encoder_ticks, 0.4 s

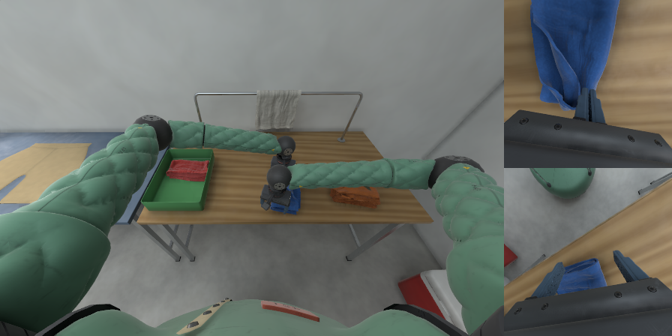R joints 68 43 -97 127 -117 83 -74, 530 -98 70, 0 0 -100, 33 94 0, 90. L joints 79 13 -103 91 -101 72 -119, 711 -155 61, -1 -4 -100, 34 94 -5, 2. Torso joints 771. Base. Head 0 46. Camera 146 -3 731, 69 0 -73, 0 -100 0
2824,2540,947,3498,722,2995,1207,90,2951,2191,873,3086,904,2871,698,2,771,0,0,2048,2048,2571

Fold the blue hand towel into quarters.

2824,2540,947,3498,722,2995,1207,90,2939,2187,866,3074,894,2861,695,6,771,0,0,2048,2048,2571
